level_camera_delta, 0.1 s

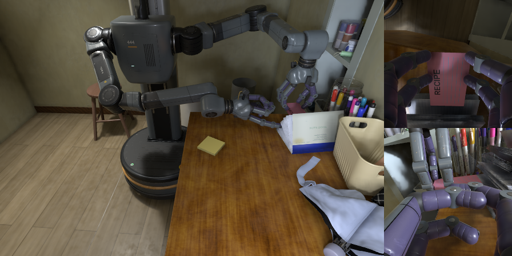R 322 506 829, 99 10 12, 10 20 -98, 0, tips 22 31 124, 22 9 152, -22 89 176, -22 26 117. L 421 511 859, -1 100 9, 100 0 9, 52, tips 22 35 176, 22 -36 176, -22 -36 176, -22 38 175. Camera 571, -2 59 81, 100 3 0

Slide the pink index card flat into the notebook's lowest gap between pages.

R500502500501500500500t500503498i500489492m500503499r500500500 L502507477500500500485t500494498i500509498m500510498r500490498
